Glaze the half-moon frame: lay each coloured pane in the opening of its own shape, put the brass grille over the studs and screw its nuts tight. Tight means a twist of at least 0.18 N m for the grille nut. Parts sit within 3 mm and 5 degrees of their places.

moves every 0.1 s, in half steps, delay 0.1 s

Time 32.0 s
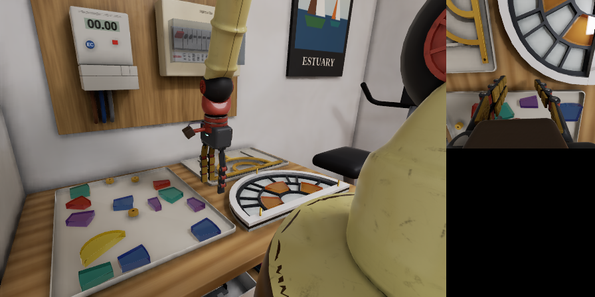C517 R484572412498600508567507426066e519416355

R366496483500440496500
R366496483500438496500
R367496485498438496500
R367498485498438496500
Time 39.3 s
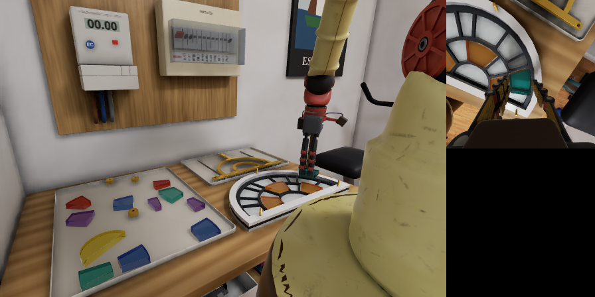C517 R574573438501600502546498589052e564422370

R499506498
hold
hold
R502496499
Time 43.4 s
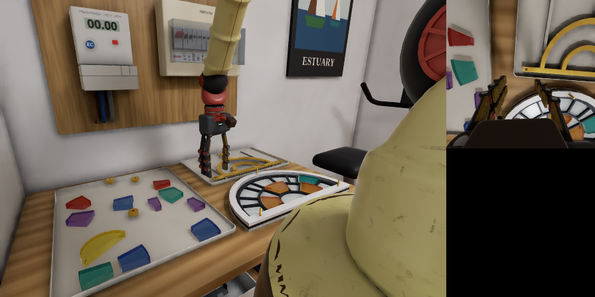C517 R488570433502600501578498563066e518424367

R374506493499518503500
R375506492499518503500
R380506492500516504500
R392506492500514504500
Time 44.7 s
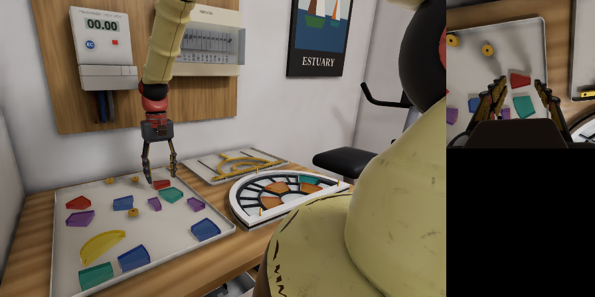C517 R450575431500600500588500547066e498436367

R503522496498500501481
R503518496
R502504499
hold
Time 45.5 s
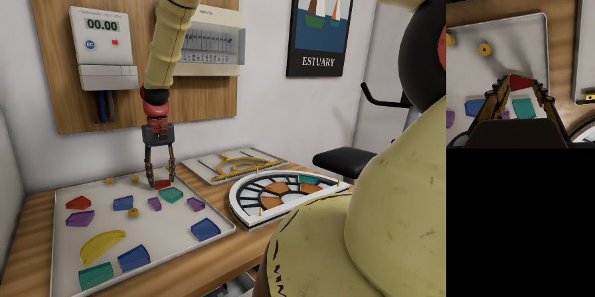C517 R450578431500600499588501547052e497438368

R502492499500502500500
R508470498500506500500
R521448498500512500500
R562446494500534500500
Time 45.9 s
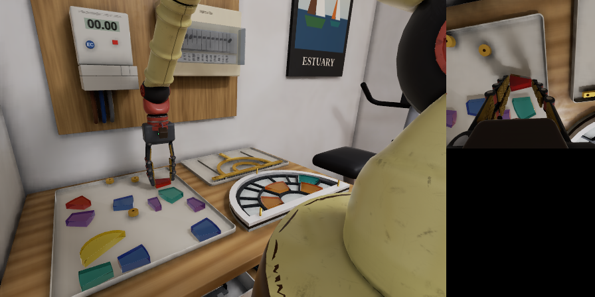C517 R453572431500600500591501541052e499434367

R604462492500556500500
R630478492500570500500
R635484494499576498500
R635490494498578496500
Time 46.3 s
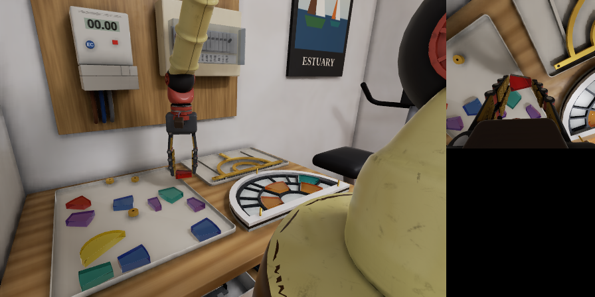C517 R476568430499600500600501498052e513424365

R634490492499576498500
R636488491499576498500
R638488490501576497500
R638490490499578498500
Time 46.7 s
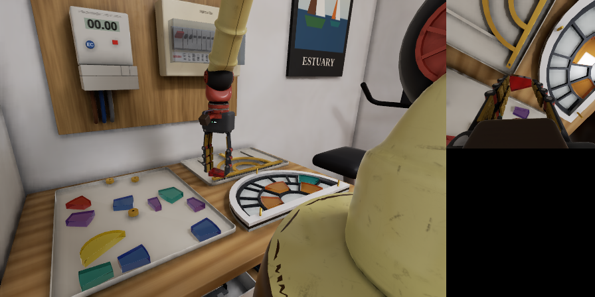C517 R508567428499600500580501440052e528418363

R636492491499578498500
R635490494499576498500
R637492493500576496500
R634496492500576496500
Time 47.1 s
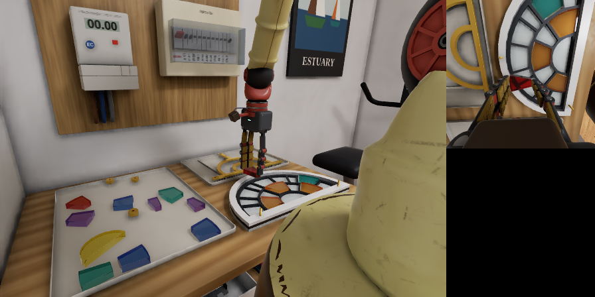C517 R532565428499600500542500409052e543414362

R627502491499572498500
R612514492499562498500
R590526495501550497500
R553536497501530497500
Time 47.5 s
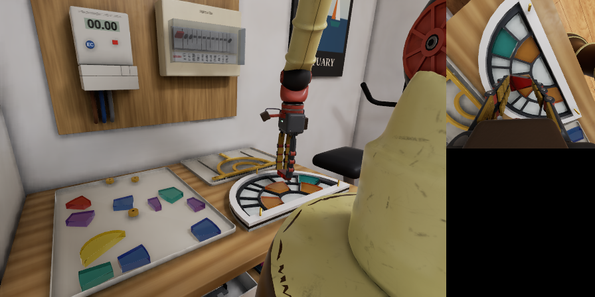C517 R557570426499600500495500400052e555415363

R521538498501512497500
R504526498
hold
hold
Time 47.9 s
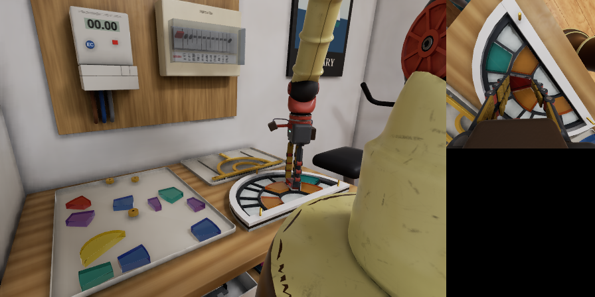C517 R558575427500600500493500400052e556419366

hold
hold
hold
R499498498500502500500
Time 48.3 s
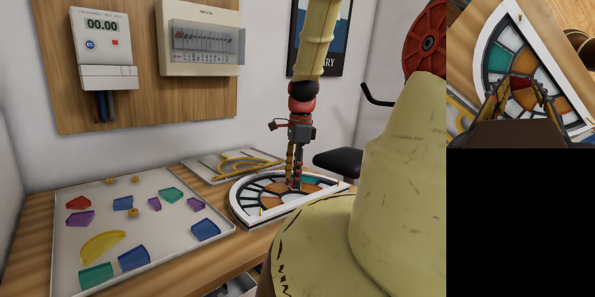C517 R559575427500600500493500400052e556419366

R499502498501502502500
R498506496
R500508496
R501504497
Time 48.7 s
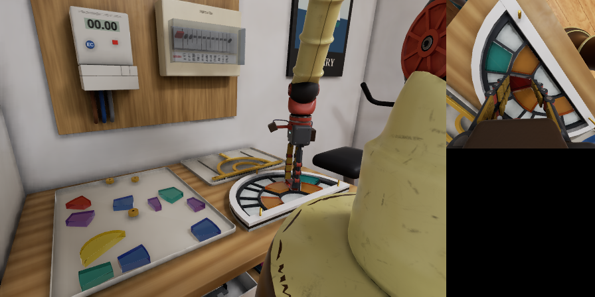C517 R558577426499600500492500400052e556420367

hold
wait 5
R500496496
hold
hold
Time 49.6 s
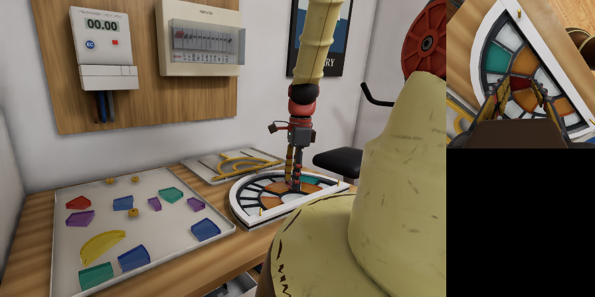C517 R558577426499600500492500400052e556420367

hold
R501498497
R501502497500500500514
R501502497500500500507
hold
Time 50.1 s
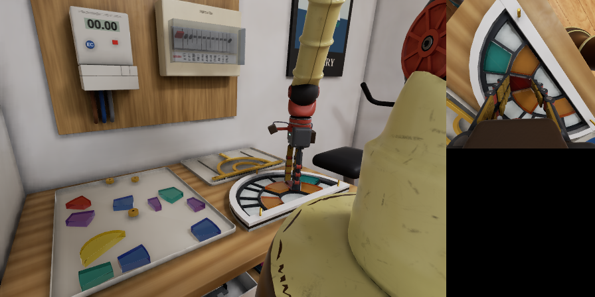C517 R558577426500600500492500400052e556421368

hold
hold
hold
R496494497
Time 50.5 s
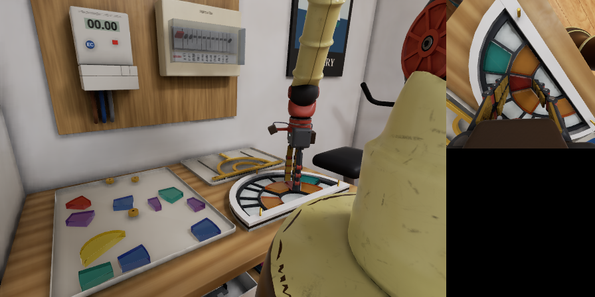C517 R558577426500600500492500400059e556421368

R484480495500496500500
R461468491500492500507
R424472486500482500500
R393486478500474500500
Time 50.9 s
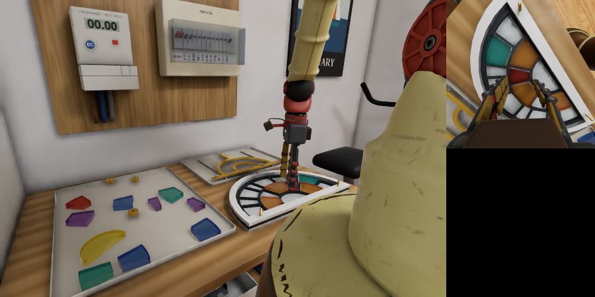C517 R547573424500600500501500400059e551417365

R374494477500470500500
R369496475500470500500
R369498475498470501500
R370498474499470503500
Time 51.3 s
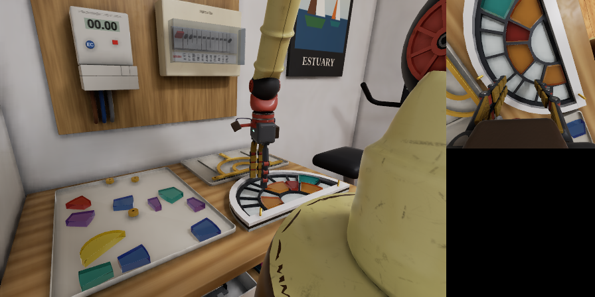C517 R523573420501600500520500402066e537417362

R369496475499468503500
R369496475499468503500
R369496475499468503500
R369498475501470502500
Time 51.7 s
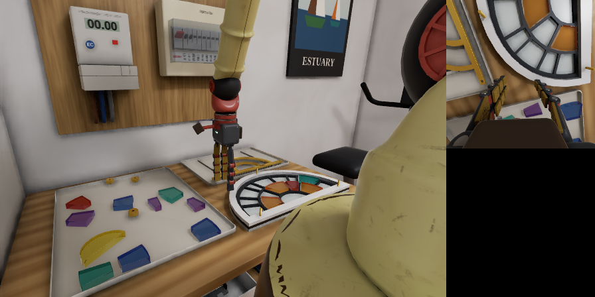C517 R496573415501600500541499409066e522418359

R369498475501470502500
R369498475499468503500
R368496478499468503500
R369498475499468503500
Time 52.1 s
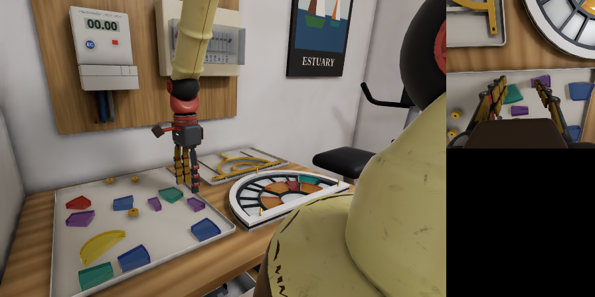C517 R465573410501600500563499422066e507422356

R367498476499468503500
R368496478499470503500
R370496477499470503500
R370496477499468503500
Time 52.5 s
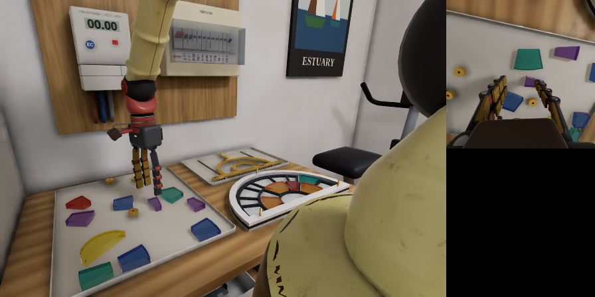C517 R441573406501600500577499436066e493428353

R369498475499468503500
R368498478501470502500
R373498479501470502500
R383500481499472503500
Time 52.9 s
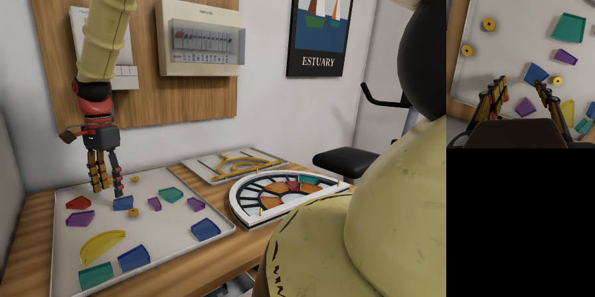C517 R414573401502600500589499455066e479438350

R412504484499478503500
R442508490499486503500
R475504495
hold
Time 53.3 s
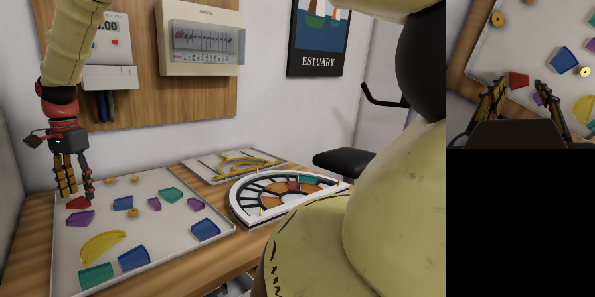C517 R400575398502600499594498465066e472445349

R503496501
R503496501501500502500
R503500501
R504512503501498502500
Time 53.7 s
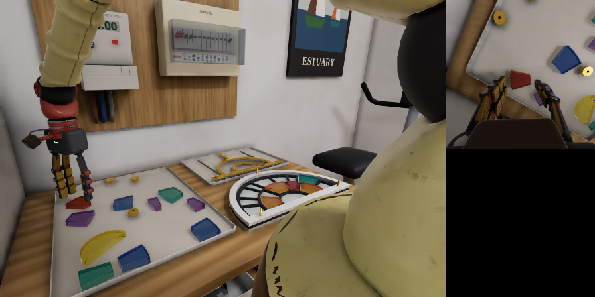C517 R400575398500600500594500465066e472445349

R505524504501498502481
R504518503
hold
hold
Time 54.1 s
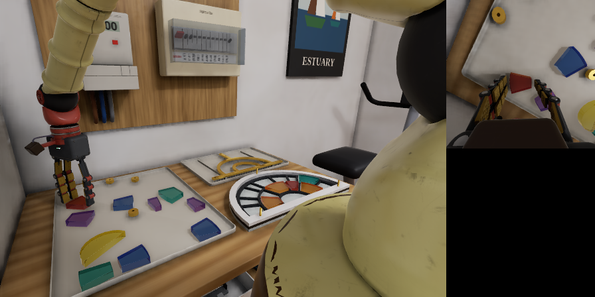C517 R400578399500600500594500466057e471447350

hold
hold
hold
hold
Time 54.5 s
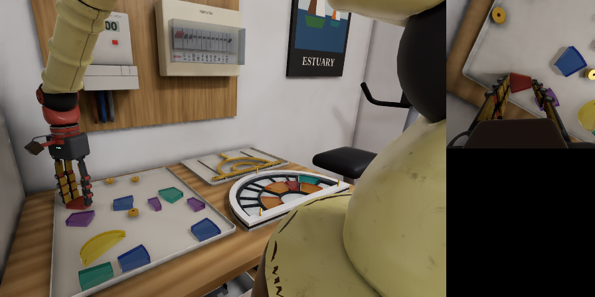C517 R400578399500600500594500466052e471447350

R503492501
R510472502
R523450501
R562450505
R602468509
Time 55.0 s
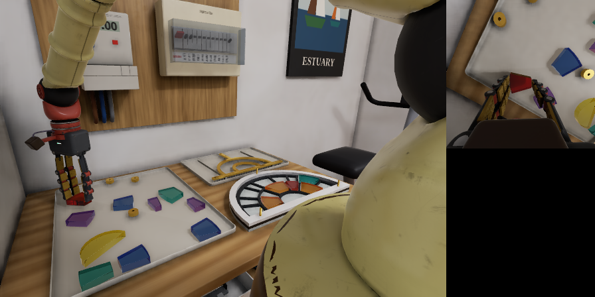C517 R405571399500600501594501466052e476439349

R627484513
R632492513
R634498512
R634498512
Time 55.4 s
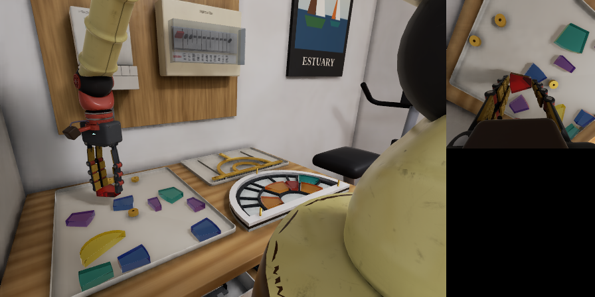C517 R432570402499600500594501466052e490428350

R634496512
R635496511
R635498511
R633498511
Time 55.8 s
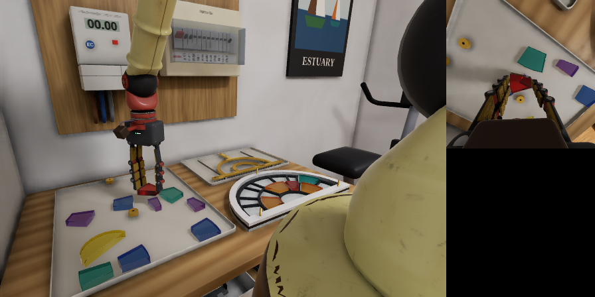C517 R456570404499600500594501466052e504420352

R633496511
R633496511
R634496512
R634498512
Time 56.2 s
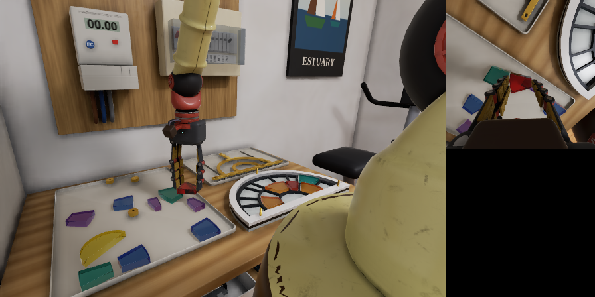C517 R483570407499600500594501466052e519415354

R634498512
R633498511
R632498509
R628496511
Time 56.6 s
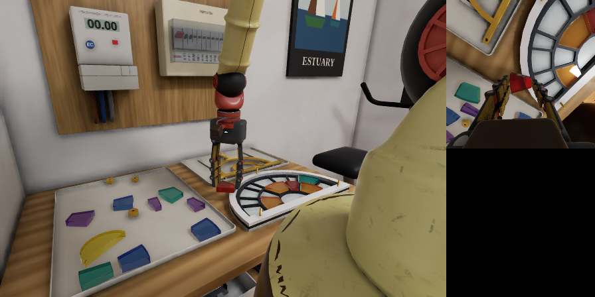C517 R514570410498600500594502466052e533413355

R619498511
R602504509500500496500
R568516504
R536524503
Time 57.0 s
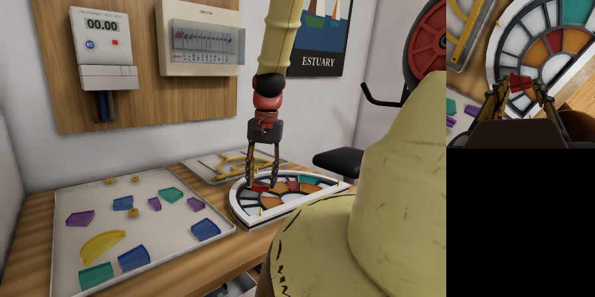C517 R535572412499600500594501466052e543413358

R513518500
hold
hold
hold
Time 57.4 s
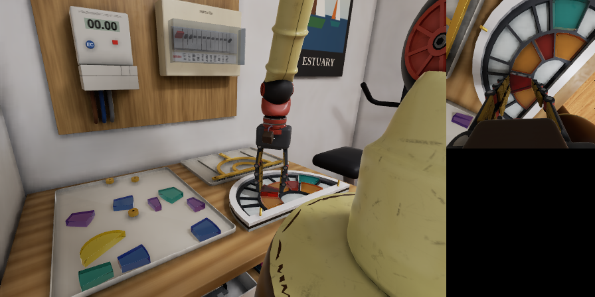C517 R537574412500600500594500466052e544415359

R502498499
R500502500
R500506500
R499508498
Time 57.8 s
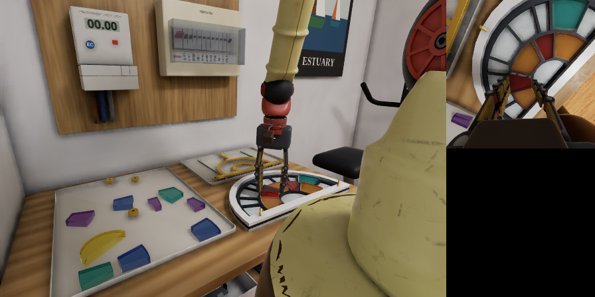C517 R537575413500600500594500466052e544415360

R501504497501500502500
hold
hold
hold
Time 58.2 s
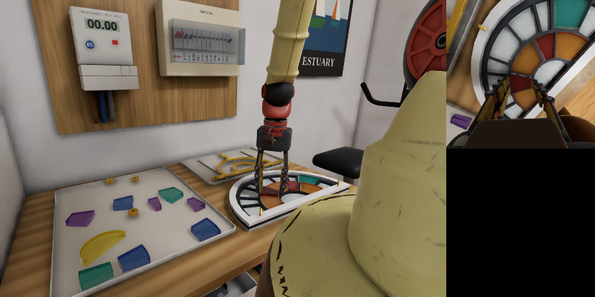C517 R537577412499600500594500466052e544416361

R499498498
R501502497500500500515
R501502497500500500507
hold
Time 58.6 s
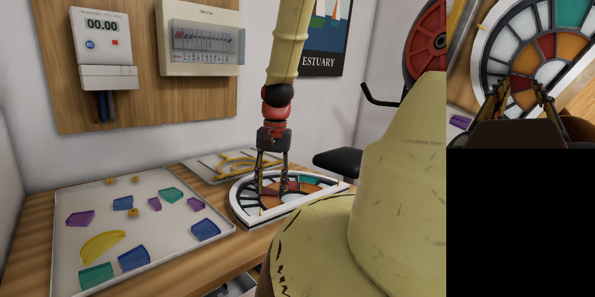C517 R537577413499600499594500466053e544417361

hold
R498492496
R494470492500494500500
R482448483500484500490
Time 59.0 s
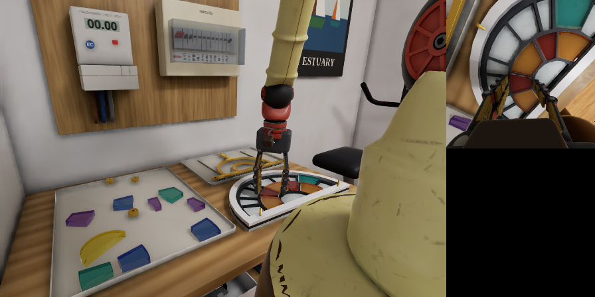C517 R536576412500600499594500467059e544415360

R452448457502460499500
R420468432500434500500
R400486415500418500500
R394496412498412501500
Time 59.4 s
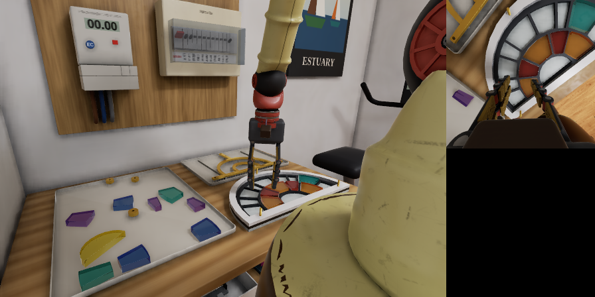C517 R522568401500600500600500508049e536408349

R394500412498410501500
R394500412498410501500
R394502412499410503500
R393504410499412503500
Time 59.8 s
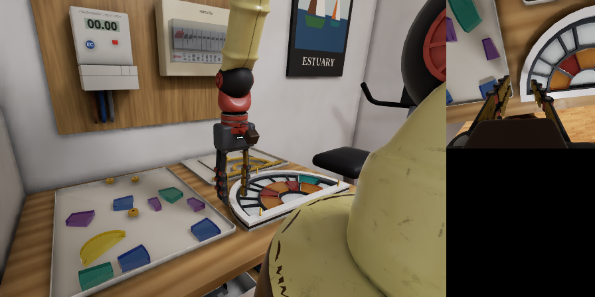C517 R503569385501600500580499560049e525407340

R393506410498412501500
R393506410496410502500
R394506412497410504500
R393504414497410504500
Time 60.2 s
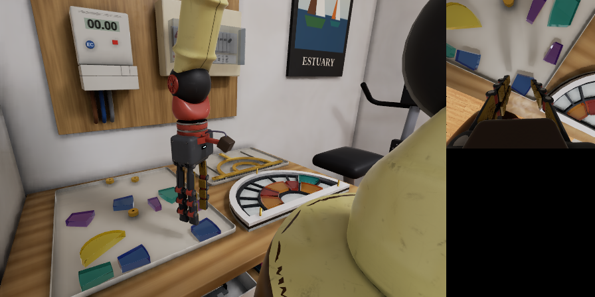C517 R481570367501600501529499596049e512407332

R394504412496410502500
R394506412496412502500
R396506415497414504500
R404506422497418504500
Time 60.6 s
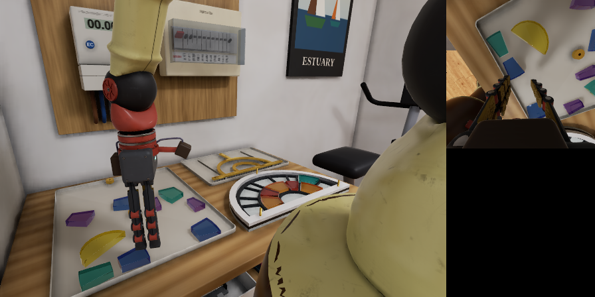C517 R459572349501600501466500594049e500410322

R426508438496436502500
R452512457496458502500
R475506479497478504500
R494500494
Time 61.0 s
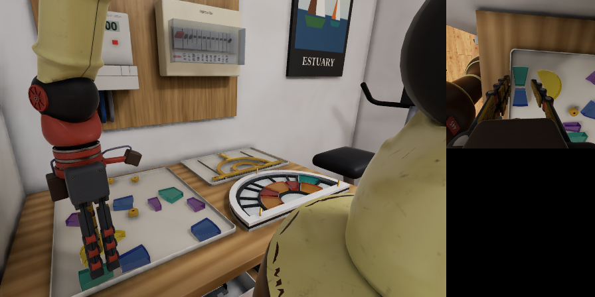C517 R445574337501600500432501573049e493413318

hold
hold
hold
R502498499500500500500
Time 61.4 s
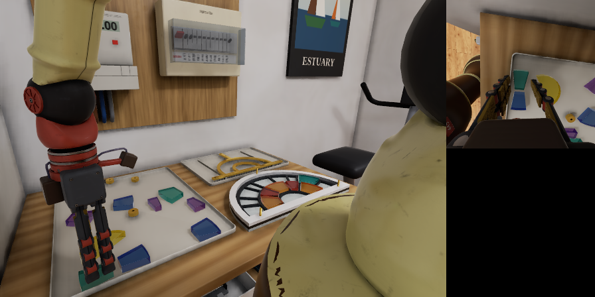C517 R444574337500600500431500572049e493413318

R503506501
R501520502
R501524502500500500481
R503514501
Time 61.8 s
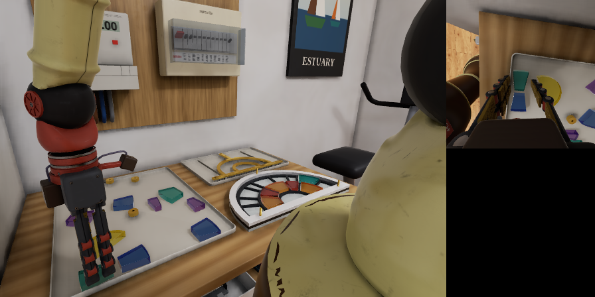C517 R444577337500600500431500572049e490416319

hold
hold
hold
hold
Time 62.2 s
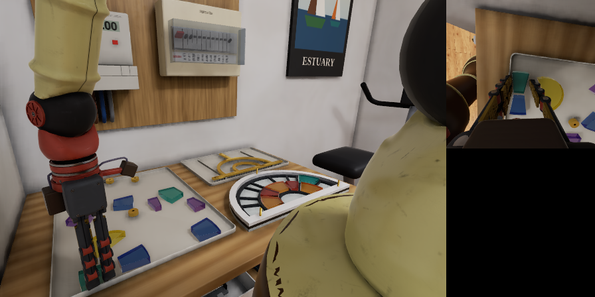C517 R444578337500600500431500572035e490416319

hold
hold
R504484503500502500500
R508460507
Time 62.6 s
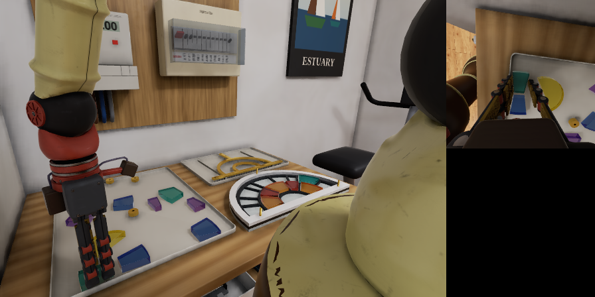C517 R444578337500600500431500572035e491416319

R528448523500506500500
R562456548500512500500
R587474569500518500500
R596484582500520500500
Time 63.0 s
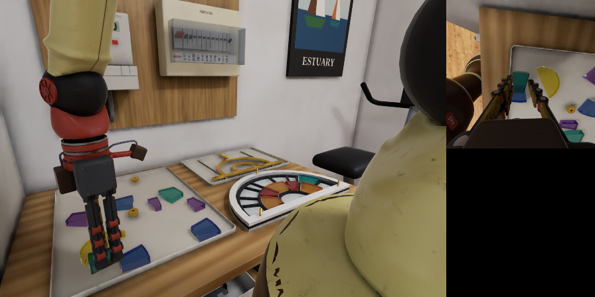C517 R455569346499600500437500577035e501409322

R599490583501520497500
R599492583501520497500
R601494582503520496500
R602492584504522498500
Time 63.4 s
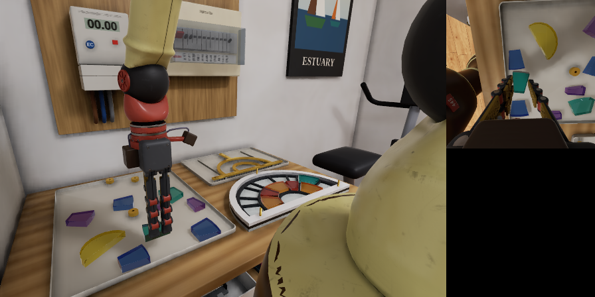C517 R472568361499600499447501585035e512406330

R602492584502522499500
R602492584501520497500
R600492585501520497500
R600492585503520496500
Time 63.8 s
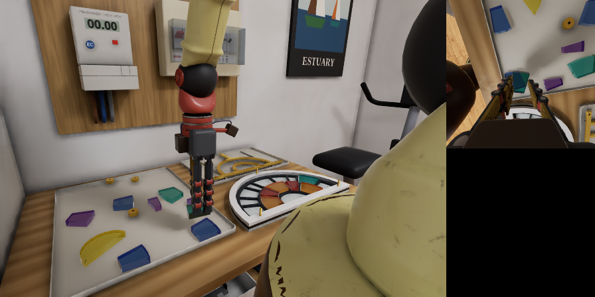C517 R495567381499600499462501592035e523406339

R598494581503520496500
R597496580503520496500
R586504572502518499500
R572516559501516497500
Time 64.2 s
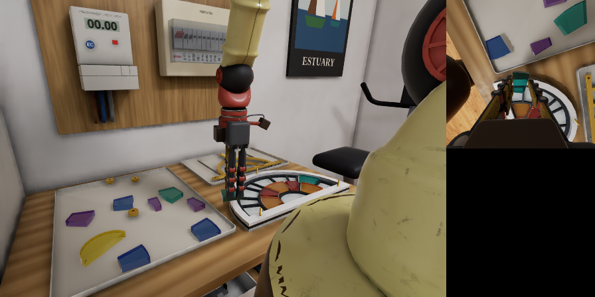C517 R512566396499600499473501596035e533407347

R549528542501512497500
R525536521
R508532502
R501514497
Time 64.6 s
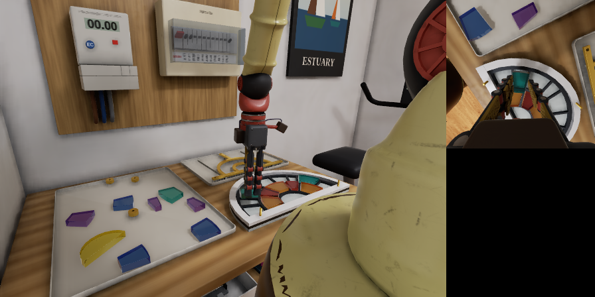C517 R521574403500600499480501598035e535413354

hold
R501496497
hold
hold
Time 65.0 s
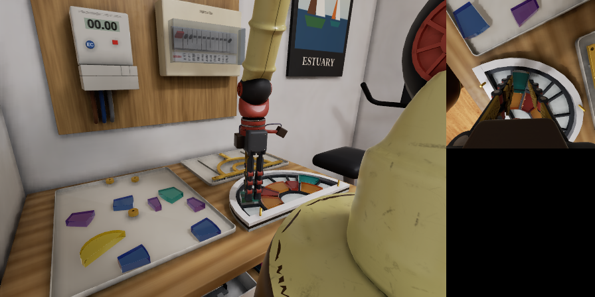C517 R521574403500600499480501598035e535413355

hold
R499498498
hold
hold
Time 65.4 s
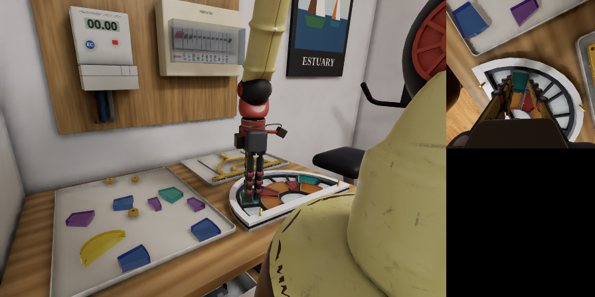C517 R521575403500600499480501598035e535413355

hold
R501498497502500499500
R501500497
R501504497
R501508497
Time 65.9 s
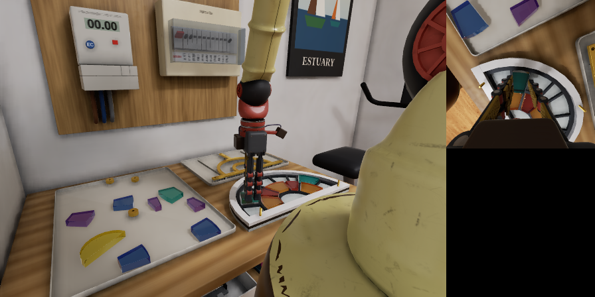C517 R521575403501600500480500598035e535414355

R501506497
R499500498503502501500
R499496498
hold
